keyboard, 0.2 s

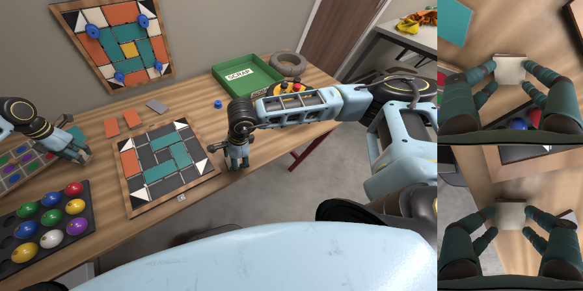R 55 496 257, 0 100 0, -31 0 95, 40, tips 19 -28 131, 19 28 131, -19 27 131, -19 -28 131. L -509 497 276, 1 100 -1, 98 -1 -22, 38, tips 19 27 131, 19 -27 131, -19 -27 131, -19 27 131. Base. Head -14 57. Camera 533, 0 84 54, 100 0 0

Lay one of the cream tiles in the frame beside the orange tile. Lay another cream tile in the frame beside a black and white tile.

R> a1 f1 x6 thumb 0 1 0 index 0 -1 0 L> f1 x7 thumb 0 -1 0 middle 0 1 0
